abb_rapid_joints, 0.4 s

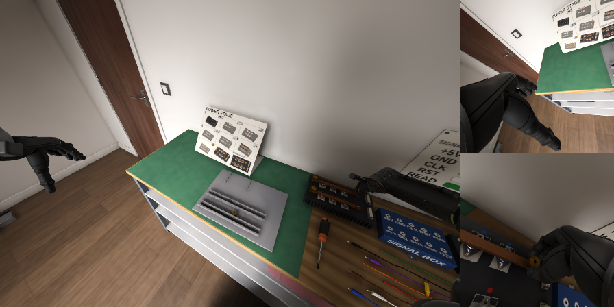R joints 55 78 -82 70 55 -40 66, 472 -639 81, 0 1 -100, 63 -77 -1, 12, tips 11 27 104, 21 50 105, 5 52 105, -8 35 49, -18 33 44. L joints 156 84 -130 127 86 -80 42, 425 330 404, 0 0 -100, -100 0 0, 81, tips 13 10 103, 18 -89 104, 3 -90 105, -11 -90 102, -24 -88 86. Torso joints 837. Base. Camera 136 -12 664, 75 -10 -65, -13 -99 0
T_ROB_R: MoveAbsJ [54.6,77.6,-82.1,69.6,54.9,-39.6,66.4], vmax, fine, tool0;
T_ROB_R: g_MoveTo 12.1;
T_ROB_R: Set_thumb [10.7,26.6,103.9];
T_ROB_R: Set_index [21.1,50.4,105.3];
T_ROB_R: Set_middle [5.0,52.2,104.7];
T_ROB_R: Set_ring [-8.3,34.8,48.5];
T_ROB_R: Set_little [-17.7,33.0,44.1];
T_ROB_L: MoveAbsJ [156.4,84.5,-130.2,127.0,85.6,-79.7,42.0], vmax, fine, tool0;
T_ROB_L: g_MoveTo 80.6;
T_ROB_L: Set_thumb [12.6,10.4,103.3];
T_ROB_L: Set_index [17.7,-89.0,104.3];
T_ROB_L: Set_middle [3.3,-89.5,105.3];
T_ROB_L: Set_ring [-10.5,-90.1,102.1];
T_ROB_L: Set_little [-23.7,-87.9,85.7];
Set_torso [837.2];
Set_base [0.0,0.0,0.0];

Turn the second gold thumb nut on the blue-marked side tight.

T_ROB_R: MoveAbsJ [59.4,61.0,-77.6,51.9,49.3,-76.7,106.9], vmax, fine, tool0;
T_ROB_R: g_MoveTo 0.0;
T_ROB_R: Set_thumb [16.5,39.3,100.4];
T_ROB_R: Set_index [19.0,42.6,102.6];
T_ROB_R: Set_middle [5.0,46.2,102.7];
T_ROB_R: Set_ring [-8.2,35.4,47.0];
T_ROB_R: Set_little [-17.9,34.7,42.4];
T_ROB_L: MoveAbsJ [156.4,84.3,-130.3,126.9,85.6,-79.6,42.0], vmax, fine, tool0;
